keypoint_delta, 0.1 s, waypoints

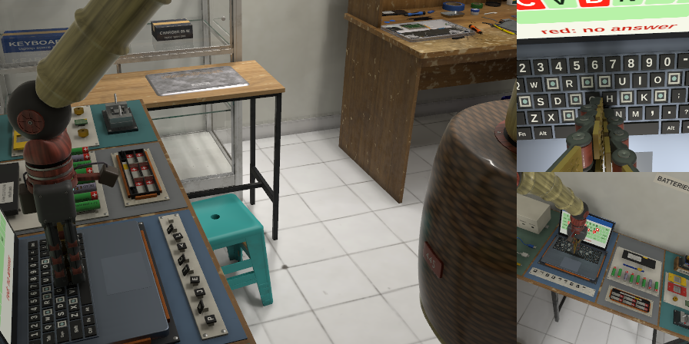R -294 589 756, 0 100 1, -32 -1 95, 0. Base. Camera 628, 0 47 88, 100 -1 0

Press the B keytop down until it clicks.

R503509501499500498499501498 B500500500
